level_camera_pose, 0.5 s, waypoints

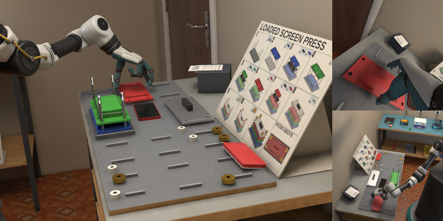R -139 416 1552, 0 100 0, 97 0 23, 96, tips 15 -9 124, 24 103 125, 6 103 125, -10 40 66, -21 39 59. Base. Camera 1327, -2 32 95, 100 7 0
R465604638500600500597500523096t500500500i500500500m500500500r500500500l500500500 B500500500

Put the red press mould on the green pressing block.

R465610638r500500499l499500500
